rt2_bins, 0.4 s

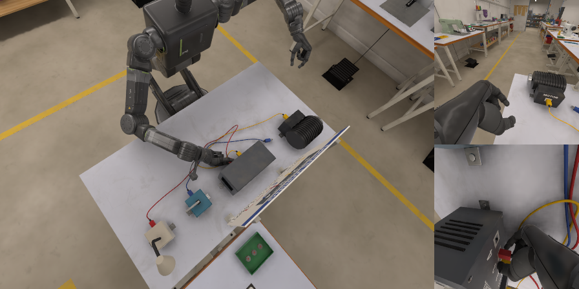R 639 -185 52, 61 79 -3, -4 0 -100, 15, tips 15 25 124, 15 69 125, 7 43 71, -10 40 65, -22 39 57. L 483 366 190, 33 -52 -79, -84 -54 0, 12, tips 15 -28 125, 15 -66 125, 6 -43 74, -10 -40 66, -21 -39 59. Base. Camera 751 -458 928, -23 29 -93, 64 77 9

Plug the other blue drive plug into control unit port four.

0 111 115 147 111 120 135 218 128 128 128 128 128 128 128 128 130 128 128 129 129 128 129 128 128 128 128 128 128 223 128 128 128 128 128 128 128 128 128 128 128 128 128 128 128 128 128 128
